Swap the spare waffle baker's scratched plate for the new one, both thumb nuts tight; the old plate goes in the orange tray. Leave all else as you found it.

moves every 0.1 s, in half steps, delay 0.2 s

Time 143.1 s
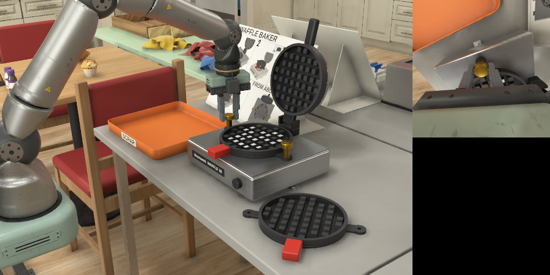C524 R512630573500600500582500557028e441538527

R500496500500402500500
R500496500500436500500
R500496500500476500500
hold
hold
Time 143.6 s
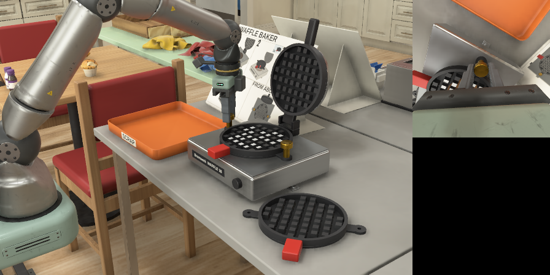C524 R512630573500600500537500593028e443539523

R500500500
hold
hold
hold
R500500500500500500511
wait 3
R500500500500514500500
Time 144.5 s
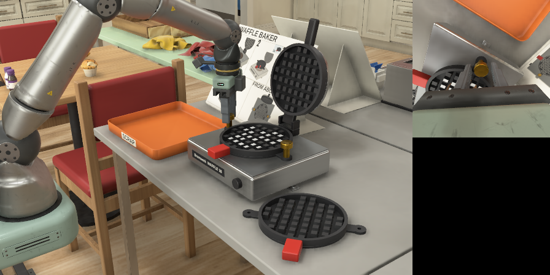C524 R512630573500600500537500593039e443539523

R500498500500552500500
R500496500500588500500
R500498500500602500500
R500500500500604500500
R499500498500604500500
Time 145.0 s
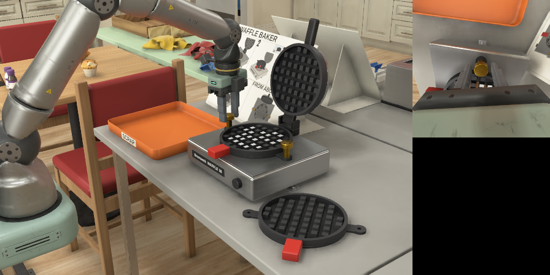C524 R512630573500600500581500558039e441538527

R499500498500604500500
R500500500500602500500
R501500502500602500500
R500500500500604500500
R500502500500604500500
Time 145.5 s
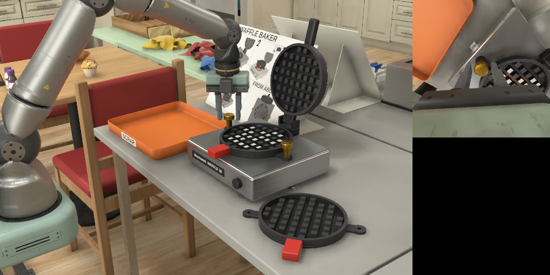C524 R512630573500600500593500464039e438538533

R500502500500604500500
R500500500500604500500
R500500500500604500500
R500500500500602500500
R500500500500604500500
